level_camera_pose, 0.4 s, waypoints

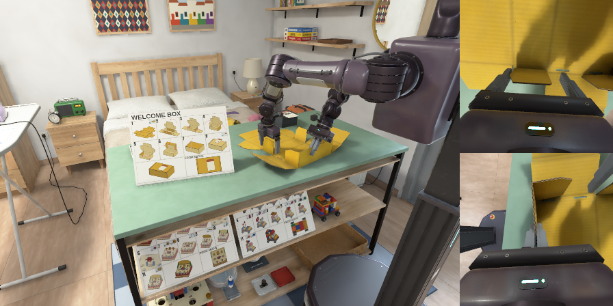R 364 555 1077, -41 86 -29, -58 0 82, 3. L 187 570 1178, 11 99 9, 57 1 -82, 102. Base. Camera 613, -1 45 89, 100 2 0
R591639519459586471442500582003 L547643545511599509557501418102 B500500500

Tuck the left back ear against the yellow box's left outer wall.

R591640520459587472444500583000 L549639541512599508556500417100
